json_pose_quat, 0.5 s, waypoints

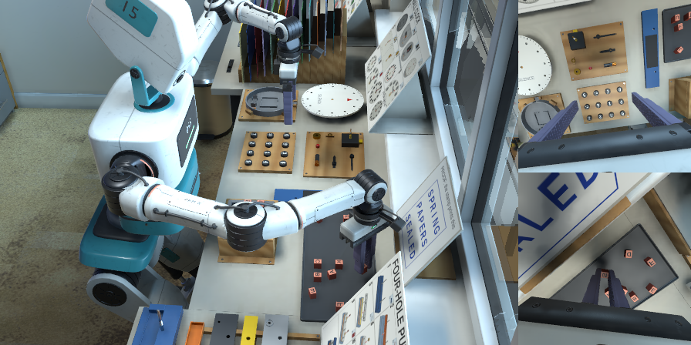R 601 -186 812, 0 0 -100, -73 -68 -1, 17. L 380 320 946, 0 0 -100, 0 -100 0, 128. Base. Camera 518 -1254 1958, -12 77 -62, 99 12 -5
{"right": {"position": [0.601, -0.186, 0.812], "rotation": [0.003, -0.918, 0.398, -0.001], "gripper": 0.017}, "left": {"position": [0.380, 0.320, 0.946], "rotation": [0.000, 1.000, 0.000, 0.000], "gripper": 0.128}, "base": [0.000, 0.000, 0.000]}

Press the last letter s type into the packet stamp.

{"right": {"position": [0.530, -0.170, 0.860], "rotation": [0.000, -0.988, 0.152, 0.001], "gripper": 0.000}}
